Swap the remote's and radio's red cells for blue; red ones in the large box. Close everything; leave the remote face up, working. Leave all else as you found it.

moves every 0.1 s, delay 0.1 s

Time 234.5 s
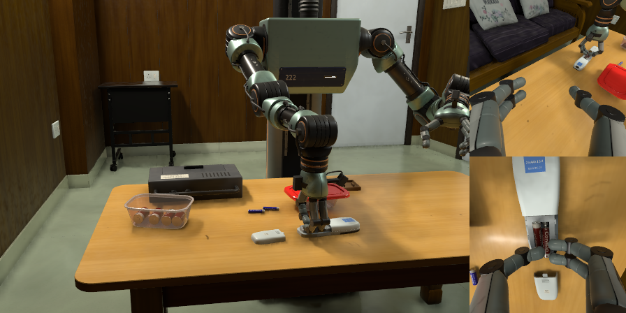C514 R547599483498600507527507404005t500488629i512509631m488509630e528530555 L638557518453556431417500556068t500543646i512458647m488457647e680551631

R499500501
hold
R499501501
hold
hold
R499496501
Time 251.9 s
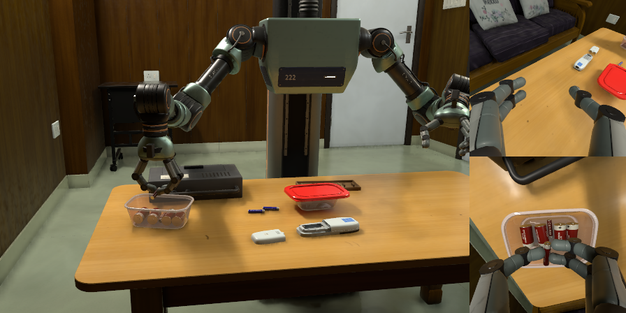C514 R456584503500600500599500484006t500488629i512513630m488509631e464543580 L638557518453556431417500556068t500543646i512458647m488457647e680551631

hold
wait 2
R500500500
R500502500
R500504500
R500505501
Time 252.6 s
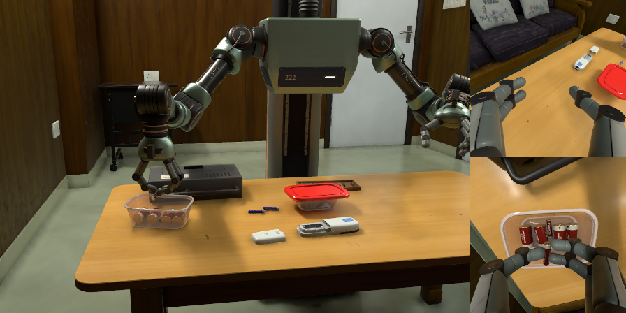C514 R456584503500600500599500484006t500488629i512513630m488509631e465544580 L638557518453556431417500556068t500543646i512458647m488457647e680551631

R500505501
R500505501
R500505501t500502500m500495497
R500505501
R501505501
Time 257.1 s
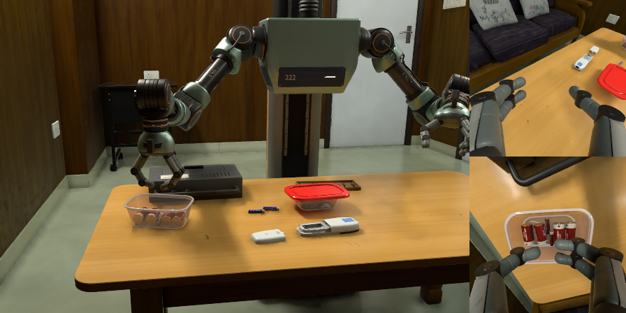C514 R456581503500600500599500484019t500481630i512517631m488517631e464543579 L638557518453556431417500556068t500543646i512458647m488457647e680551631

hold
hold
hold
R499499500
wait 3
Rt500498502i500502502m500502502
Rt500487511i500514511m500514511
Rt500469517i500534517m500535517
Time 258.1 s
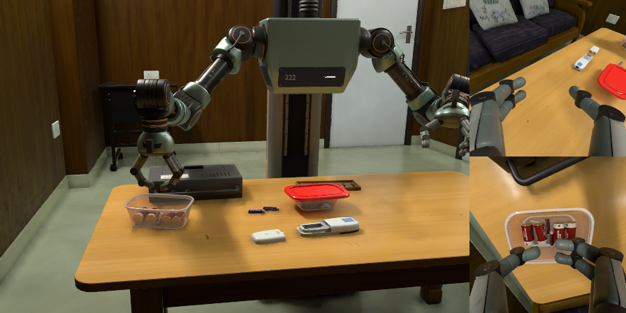C514 R456581503500600500599500484025t500478633i512521634m488520634e464542579 L638557518453556431417500556068t500543646i512458647m488457647e680551631

Rt500455514i500544514m500544514
Rt500457505i500539506m500539506
Rt500473499
Rt500486498i500514498m500514498
Rt500495499
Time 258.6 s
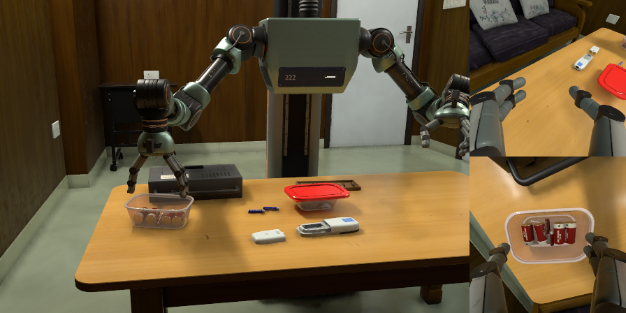C514 R456581503500600500599500484126t500427646i512570648m488570648e464542579 L638557518453556431417500556068t500543646i512458647m488457647e680551631

hold
R511499497496495500500
R531499491490487502500
R547500488485480504500
R552499488483478505500
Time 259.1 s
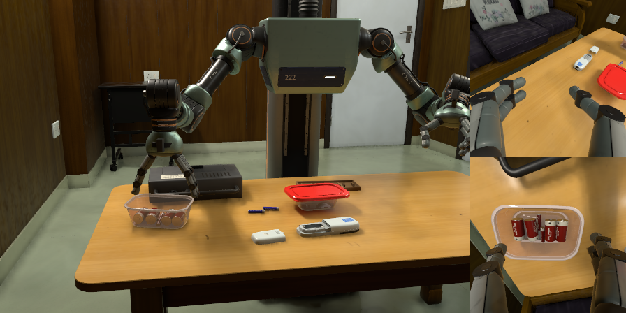C514 R466581499498599488600502500126t500425646i512574647m488574647e468547582 L638557518453556431417500556068t500543646i512458647m488457647e680551631

R551499494484477506500
R550499501486474507500
R549500510490471507500
R548499518493469508500
R545500525494467508500
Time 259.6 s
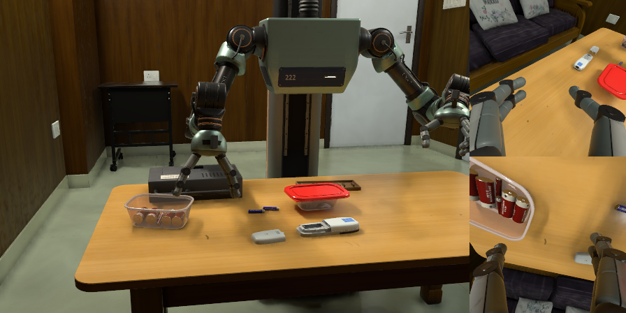C514 R492581501497594466588518544126t500425646i512574647m488574647e481560591 L638557518453556431417500556068t500543646i512458647m488457647e680551631

R542502531494467509500
R536504536496469509500
R531506540500472509500
R525509543504474509500
R519512546507477508500
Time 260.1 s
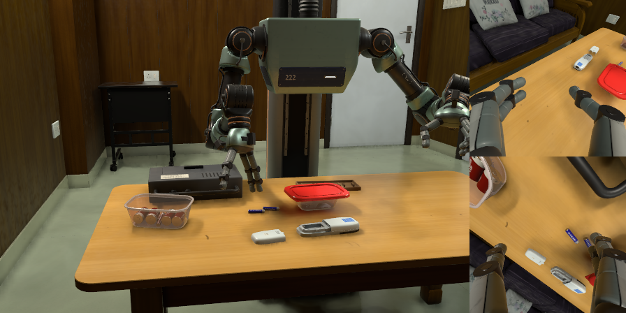C514 R509583518502593462551531580126t500425646i512574647m488574647e495569607 L638557518453556431417500556068t500543646i512458647m488457647e680551631

R515514550508477508500
R512514550508478507500
R509512540507482505500
R504506521
hold
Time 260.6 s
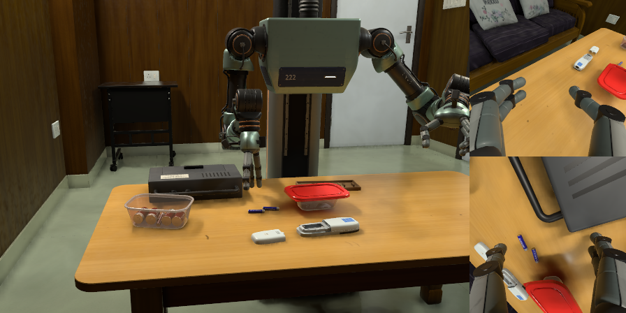C514 R515589539503596474519525595126t500425646i512574647m488574647e504572623 L638557518453556431417500556068t500543646i512458647m488457647e680551631

hold
R500499500500500500500
hold
hold
R499498500 L500497501
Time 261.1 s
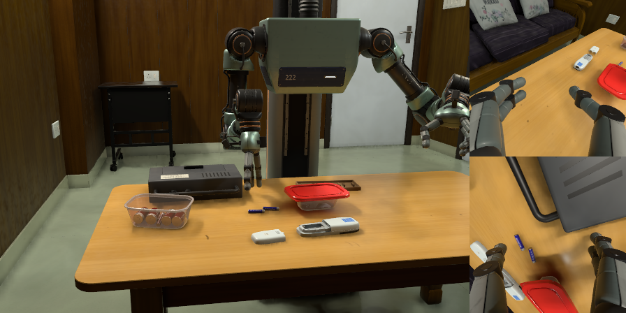C514 R515589539503597474519525595126t500425646i512574647m488574647e505572623 L638557518453556431417500556068t500543646i512458647m488457647e680551631

R499492500e499492499 L500491501e500493500
R499484500e499484500 L499483501e499485500
R500476501e500478499 L499476501e499478499
R500472501e500478496 L499472501e502477498
R500473500e500478497 L500473500e501477498
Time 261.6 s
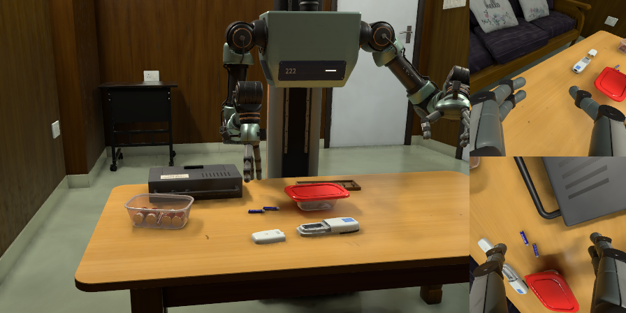C514 R515580539503597474519525595126t500425646i512574647m488574647e504564622 L638548518453556431417500556068t500543646i512458647m488457647e681543631

R499476500e500478498 L500475500e500478499
R499479501e500478500 L500479501e499479500
R500478501e500478500 L499477501e500479500
R500478501e500478500 L499477501e499479500
R500479500e500478500 L500478501e499479500
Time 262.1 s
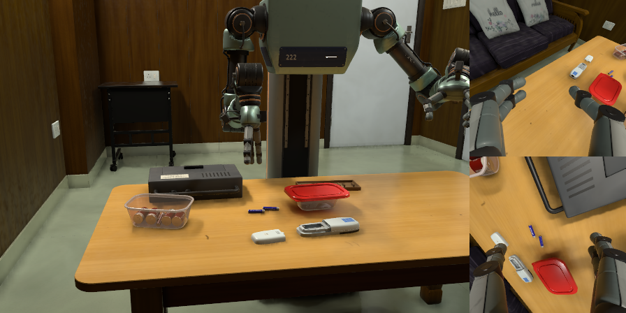C514 R515569539503597474519525595126t500425646i512574647m488574647e504553622 L638536518453556431417500556068t500543646i512458647m488457647e681532631

R500483500e500478502 L500483501e497481501
R500490501e500484503 L500490501e496488502
hold
hold
R499499500
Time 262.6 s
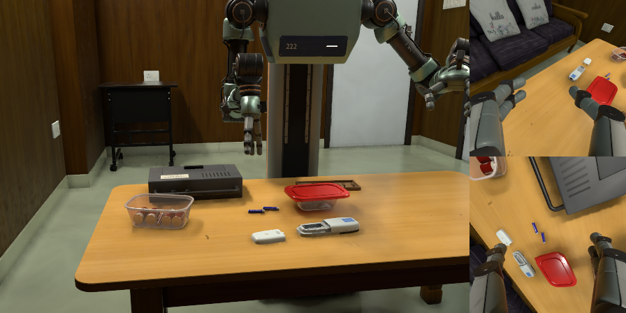C514 R515565539503597474519525595126t500425646i512574647m488574647e504547623 L638532518453556431417500556068t500543646i512458647m488457647e680526631

hold
hold
B500500505
B499499518
B499498535
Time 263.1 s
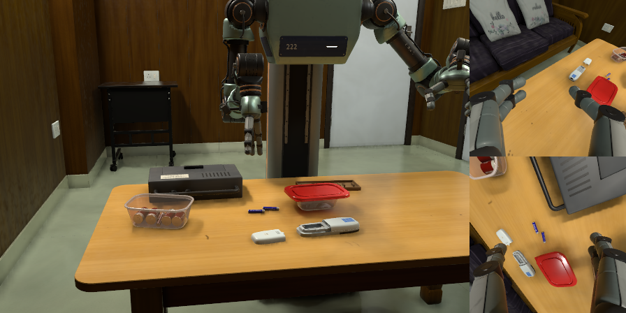C514 R517565538503597474518525595126t500425646i512574647m488574647e504547622 L640532519455556430416500555068t500543646i512458647m488457647e680526634

R500499501 B499497550
B498497562
B498496570
B498496575
B498496573
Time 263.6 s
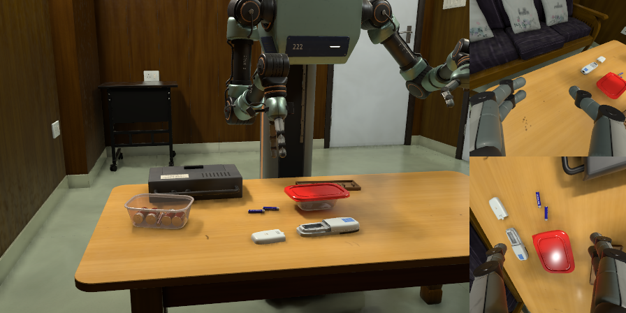C514 R540564531509597475496525597126t500425646i512574647m488574647e510547610 L664532540471556422406500535068t500543646i512458647m488457647e679526660

B498496565
B498497556
L499499500 B499498543
B499499526
hold
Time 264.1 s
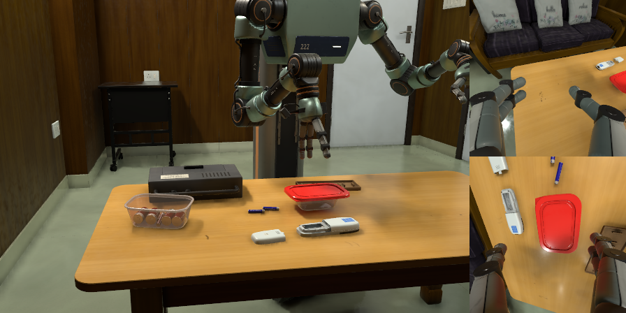C514 R559564529513597477479525595126t500425646i512574647m488574647e516547601 L680532559485556418402500518068t500543646i512458647m488457647e673526680

hold
hold
hold
hold
R500522500507500504500
R500544500514500508500
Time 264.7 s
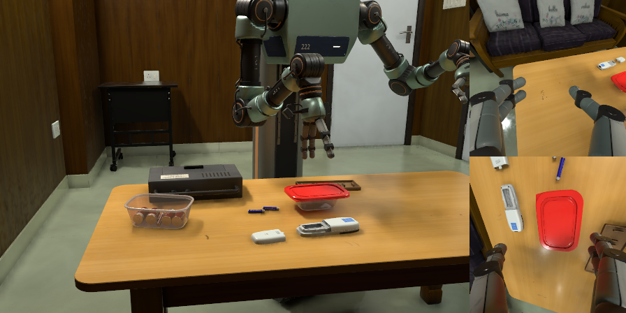C514 R559565529513597478479524595126t500425646i512574647m488574647e516547600 L680532559485556418402500518068t500543646i512458647m488457647e673526680

R501554500516500509500
R501548500514500508500
R500536500508500505500
R499523500503500502500
R499511501
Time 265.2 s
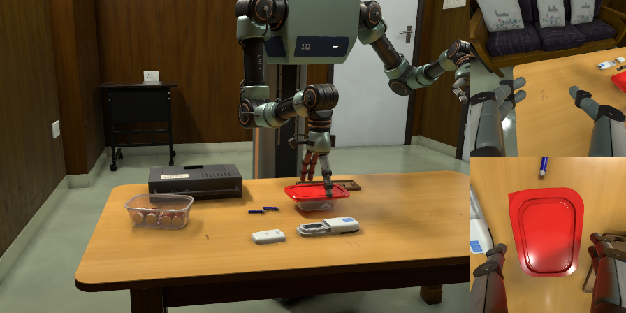C514 R559588529500600500478500597126t500425646i512574647m488574647e521547596 L680532559485556418402500518068t500543646i512458647m488457647e673526680

hold
hold
hold
Rt500505500i500495500m500495500
hold
hold
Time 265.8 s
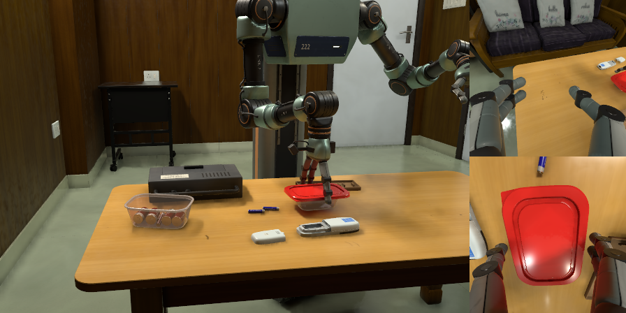C514 R559590529500600500478500597124t500429646i512570647m488570647e520547597 L680532559485556418402500518068t500543646i512458647m488457647e673526680

Rt500503499i500496499m500497499
Rt500503500i500496500m500496500
Rt500504500i500495500
Rt500504500i500495500m500496500
Ri500495500m500496500
Rt500498500i500501500m500496500
Rt500504502i500497501m500499501
Rt500512503i500492502m500494502
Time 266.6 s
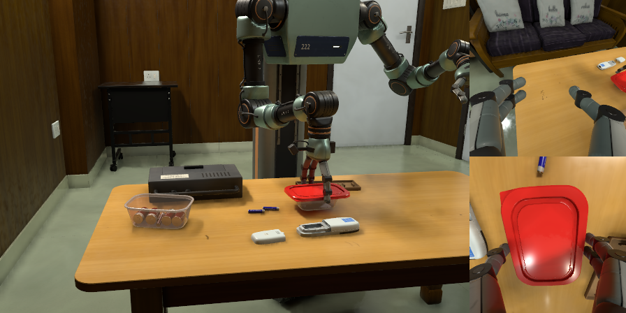C514 R559590529500600500478500597115t500432645i512564646m488563647e520547597 L680532559485556418402500518068t500543646i512458647m488457647e673526680

Rt500520503i500486502m500489502
Ri500485502m500487502
Rt500518502i500484502m500486502
hold
Ri500484502
hold
R499496500t500527502i500477502m500479502
R499490499t500529502i500476502m500478502
R495484492t500530502i500474502m500477502
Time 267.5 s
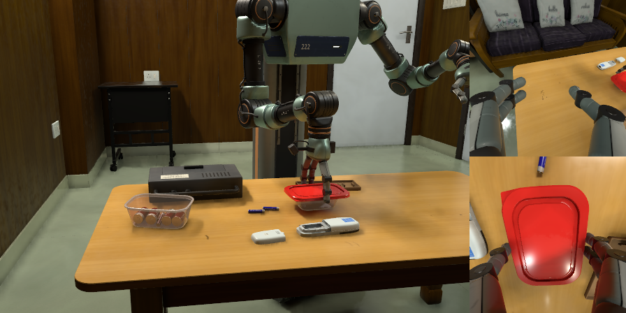C514 R559590529500600500478500597111t500435646i512563647m488563647e520547596 L680532559485556418402500518068t500543646i512458647m488457647e673526680

R488481479
R482480468
R478480463
R478479462
R478480462
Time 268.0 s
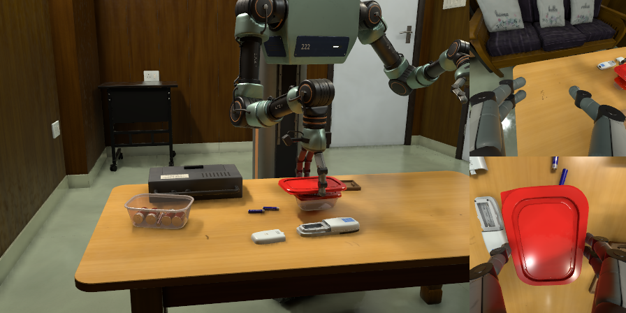C514 R552580516500600500478500597111t500435646i512562647m488562647e510543578 L680532559485556418402500518068t500543646i512458647m488457647e673526680

R482483470
R490491485
R497497497
hold
hold
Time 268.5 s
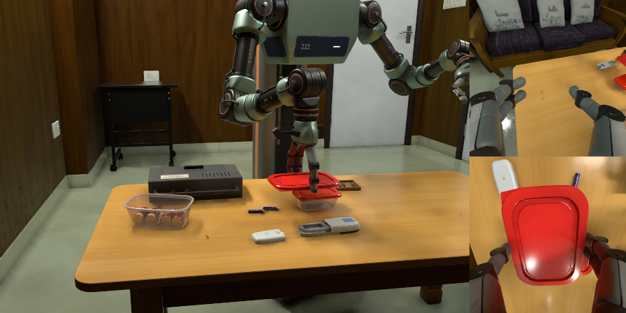C514 R546575506500600500478500597111t500435646i512562647m488562647e506539570 L680532559485556418402500518068t500543646i512458647m488457647e673526680

B500497496
B499490484
B498480467
B497470451
B496462438
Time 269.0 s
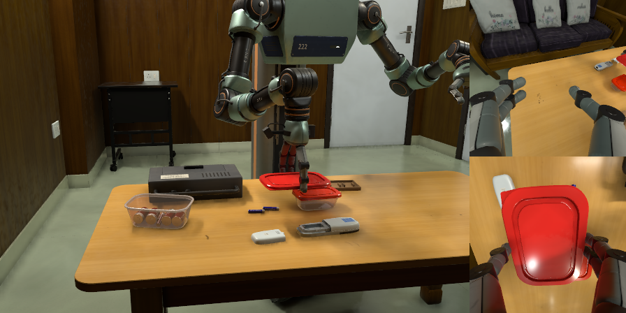C514 R533575506499600500484500599111t500435646i512562647m488562647e493539573 L670532550480556419403500524068t500543646i512458647m488457647e669526668

B495458431
B494456427
B495459433
B495463440
B497472454
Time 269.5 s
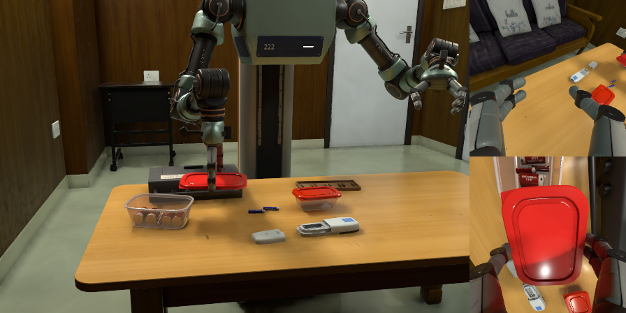C514 R480575509500600500507500600111t500435646i512562647m488562647e458539584 L624532520462556426411500546068t500543646i512458647m488457647e651526635

B498483471
hold
hold
hold
hold
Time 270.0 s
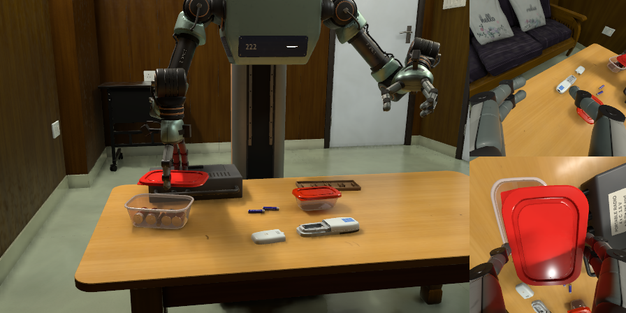C514 R465575513500600500514500599111t500435646i512562647m488562647e451539588 L610532514457556429415500552068t500543646i512458647m488457647e646526629

hold
hold
hold
R490507490
R481516479
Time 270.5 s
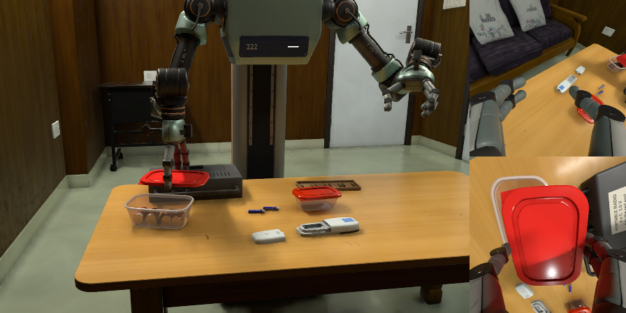C514 R465575513500600500514500599111t500435646i512562647m488562647e450539587 L610532514457556429415500552068t500543646i512458647m488457647e646526629

R478520476500501500500
R481518479
R488514488
R495511495
R499508500
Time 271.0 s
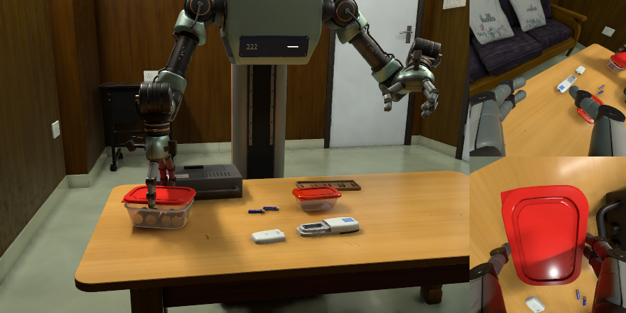C514 R457584503500600500515500599111t500435646i512562647m488562647e449536581 L610532514457556429415500552068t500543646i512458647m488457647e646526629

R500506500
R500505501
R501504501
hold
R500501501
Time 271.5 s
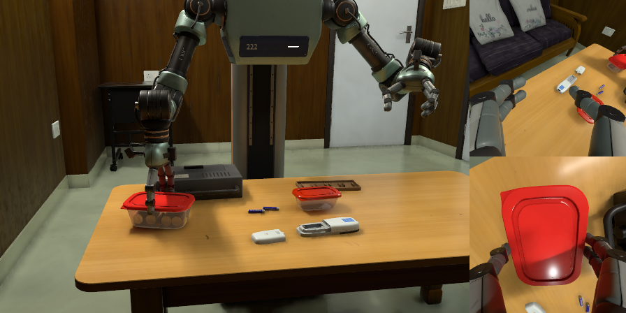C514 R457587503500600500515500599111t500435646i512562647m488562647e450537582 L610532514457556429415500552068t500543646i512458647m488457647e646526629

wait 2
R500502501t500535500i500471501m500473501
R500503501t500538500i500469501m500471501
R500505501t500539500i500468501m500470501
R500507501
R500510501
R500512501
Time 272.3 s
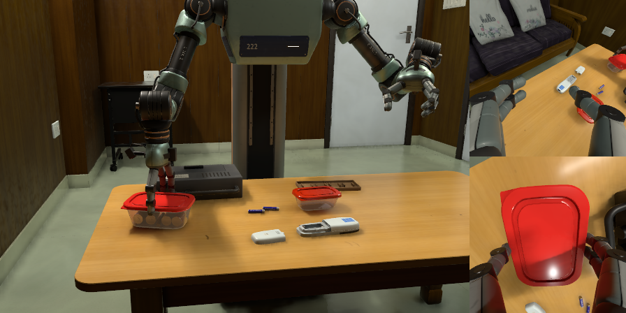C514 R457588503500600499515501599110t500436646i512563646m488563647e450537581 L610532514457556429415500552068t500543646i512458647m488457647e646526629

hold
hold
hold
hold
R500501502
R499494502501501500500
